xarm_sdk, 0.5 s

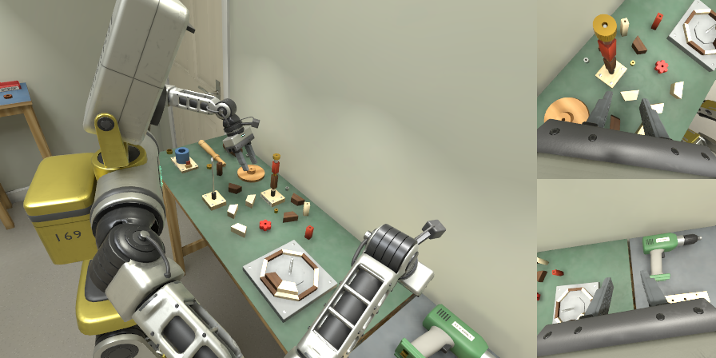R 550 -316 265, 57 24 -79, 39 -92 0, 46. L 406 297 157, 32 -37 -87, -74 -67 0, 46. Base. Camera 134 -601 780, 29 75 -59, 95 -32 7
right.set_servo_cartesian([550.2, -316.0, 265.1, 179.7, -38.0, 23.2])
right.set_gripper_position(357)
left.set_servo_cartesian([405.8, 296.9, 157.3, 179.7, -29.4, -47.9])
left.set_gripper_position(354)
base.move(0.0, 0.0, 0.0)

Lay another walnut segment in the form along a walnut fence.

right.set_servo_cartesian([550.4, -316.2, 264.9, 179.7, -38.0, 23.2])
left.set_servo_cartesian([367.2, 355.1, 73.1, 179.8, -34.1, -40.9])
base.move(0.1, 0.0, 0.0)
